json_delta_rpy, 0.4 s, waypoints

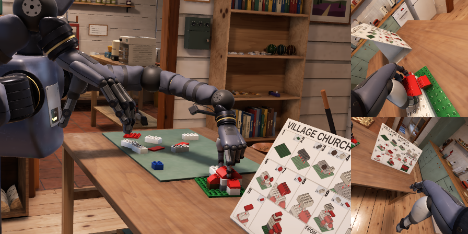R 331 -500 1109, 0 0 -100, 100 0 0, 96, tips 15 -12 123, 21 106 124, 4 106 125, -13 107 122, -28 104 102. L 625 62 863, 0 0 -100, -26 97 0, 37, tips 15 -12 124, 16 -83 125, 6 -45 63, -10 -43 56, -22 -42 51. Base. Camera 485 -1348 1295, -1 98 -19, 100 2 5

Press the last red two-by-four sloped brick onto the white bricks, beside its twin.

{"right": {"position": {"x": 0.1, "y": 0.3, "z": 0.1}}, "left": {"position": {"x": 0.1, "y": -0.3, "z": 1.9}, "grip": 0.25, "thumb": {"thumb_x": 0.8, "thumb_y": 0.3, "thumb_z": -0.1}, "index": {"index_x": 0.1, "index_y": 0.2, "index_z": 0.1}, "middle": {"middle_x": 0.0, "middle_y": 0.4, "middle_z": 0.3}, "ring": {"ring_x": -0.4, "ring_y": 0.5, "ring_z": -0.1}, "little": {"little_x": 0.7, "little_y": 0.8, "little_z": 0.5}}, "base": {"forward": 0.2, "left": 0.0, "turn_left": 0.0}}
